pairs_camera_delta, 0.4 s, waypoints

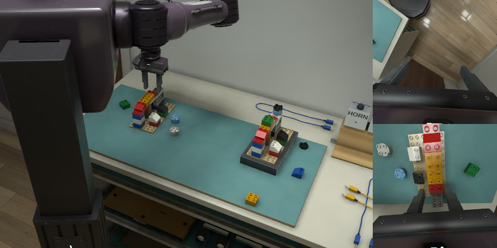R -124 -137 1616, -1 80 60, -92 -24 31, 42. L -688 -376 1373, -1 80 60, -100 2 -5, 110. Base. Camera 991, 1 -80 -60

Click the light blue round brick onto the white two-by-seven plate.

R: position x=+21 y=-2 z=-22 rotation rx=+0.1 ry=-12.1 rz=-9.2 | L: position x=+0 y=+0 z=+0 rotation rx=+0.0 ry=+0.0 rz=+0.1 | base forward=+0 left=+0 turn_left=+0.0
